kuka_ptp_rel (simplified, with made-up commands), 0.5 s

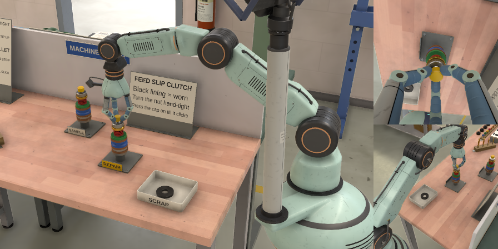R joints -38 47 53 -3 76 113, 515 399 184, 0 0 -100, 28 -96 0, 17, tips 0 -16 145, 15 8 146, -15 8 146. Torso joints 308. Base. Camera -838 962 1000, 73 -46 -50, -52 -85 1

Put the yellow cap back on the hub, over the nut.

PTP_REL {A1 0.23, A2 1.00, A3 0.77, A4 0.45, A5 -1.69, A6 -0.24}
GRIP(22.9)
